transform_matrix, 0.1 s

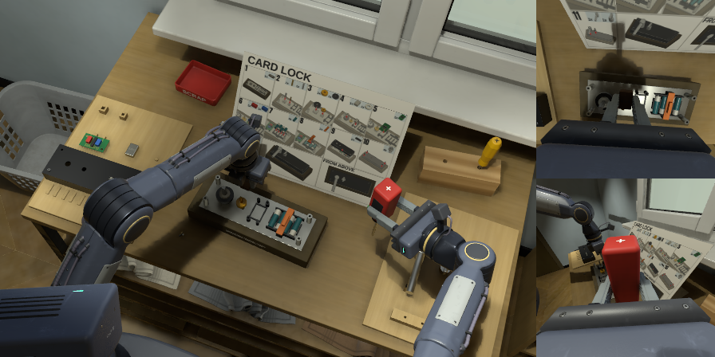R 544 -315 282, 43 85 -31, 89 -45 1, 42. L 575 -4 133, 13 -1 -99, -6 -100 0, 23. Base. Camera -81 -298 1413, 46 17 -87, 36 -93 1
right matrix: 0.136 0.891 0.433 0.544 0.278 -0.454 0.846 -0.315 0.951 0.006 -0.310 0.282; gripper: 0.042
left matrix: 0.990 -0.062 0.129 0.575 -0.061 -0.998 -0.009 -0.004 0.130 0.001 -0.992 0.133; gripper: 0.023
base: 0.000 0.000 0.000

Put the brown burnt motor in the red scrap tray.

right matrix: 0.135 0.891 0.434 0.544 0.277 -0.454 0.847 -0.315 0.951 0.006 -0.308 0.283; gripper: 0.032
left matrix: 0.960 -0.049 0.275 0.611 -0.048 -0.999 -0.011 0.042 0.275 -0.002 -0.961 0.129; gripper: 0.000
